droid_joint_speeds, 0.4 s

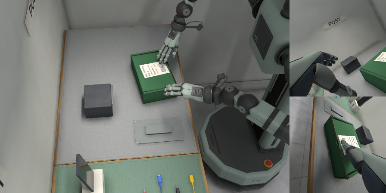R joints 144 18 22 120 10 -7 -43, 455 -114 876, -12 -10 -99, 72 68 -16, 23, tips 47 87 62, 22 119 83, 4 126 89, -15 120 83. L joints 67 80 114 135 21 30 -61, 499 186 965, 46 -46 -76, -84 4 -54, 81, tips 13 10 103, 18 -89 104, 3 -90 105, -11 -90 102. Torso joints 641. Base. Camera 717 939 1935, -8 -61 -79, -99 12 1

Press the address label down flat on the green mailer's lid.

[-0.17, -0.12, 0.04, -0.36, -0.02, -0.17, 0.01, 0.71, 0.000, 0.000, 0.000, 0.000, 0.001, -0.004, 0.000, 0.007, -0.007, 0.000, 0.006, -0.003, 0.00, 0.00, 0.00, 0.00, 0.00, 0.00, 0.00, 0.00, 0.000, 0.000, 0.000, 0.000, 0.000, 0.000, 0.000, 0.000, 0.000, 0.000, 0.000, 0.000, 0.001, 0.000, 0.000, 0.000]
